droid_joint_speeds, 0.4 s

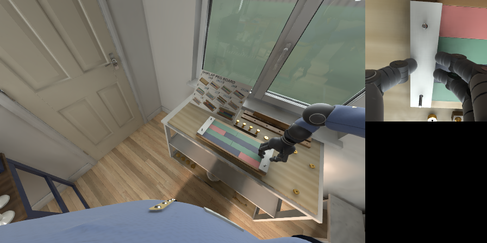R joints 100 66 -122 124 -69 -9 79, 553 -415 814, 0 0 -100, 41 91 0, 26, tips 0 -26 176, 15 23 178, -15 23 178. Torso joints 703. Base. Camera 130 9 1515, 63 15 -76, 23 -97 -1

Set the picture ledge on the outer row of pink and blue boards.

[0.09, 0.02, 0.07, -0.03, -0.11, 0.12, -0.22, 0.85, 0.000, 0.009, -0.002, 0.000, -0.010, -0.001, 0.000, -0.010, -0.001, 0.000, 0.000, 0.000, 0.000]
